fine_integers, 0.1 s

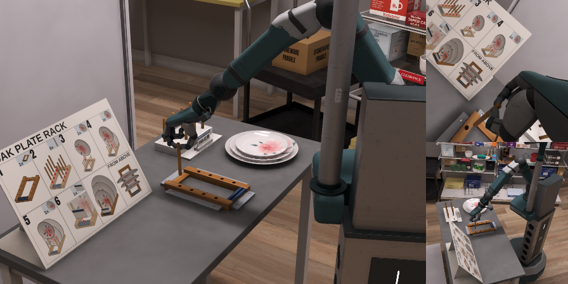R 162 577 137, -7 8 -99, 31 95 5, 0, tips 18 34 107, 19 54 108, 6 44 63. Base. Camera -1357 308 939, 89 10 -45, 11 -99 0
16247,57724,13719,-4801,-30241,-1023,23,1783,3401,10655,1873,5406,10839,643,4442,6271,0,0,0

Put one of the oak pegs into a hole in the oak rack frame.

16116,57659,13671,-4916,-30114,-1154,0,1844,3902,10447,1986,4823,10491,643,4454,6276,-4,0,1
